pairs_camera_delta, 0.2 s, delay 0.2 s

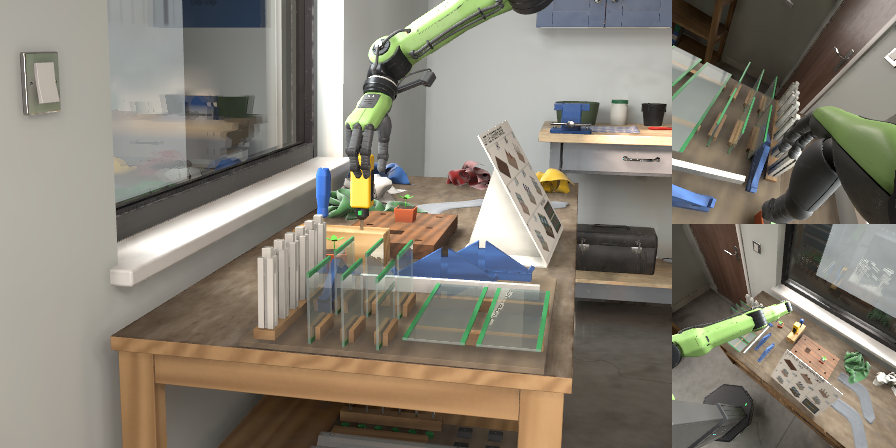R 66 -103 1701, 1 98 20, -50 18 -85, 61, tips 15 9 124, 24 84 125, 7 84 125, -10 40 66. Base. Camera 451, 0 -98 -19

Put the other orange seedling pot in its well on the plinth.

position x=+0 y=+0 z=+1 rotation rx=-0.1 ry=+0.0 rz=+0.0 grip=-1 thumb thumb_x=+0 thumb_y=+0 thumb_z=+0 index index_x=+0 index_y=+0 index_z=+0 middle middle_x=+0 middle_y=+0 middle_z=+0 ring ring_x=+0 ring_y=+0 ring_z=+0 | base forward=+99 left=-6 turn_left=-6.7
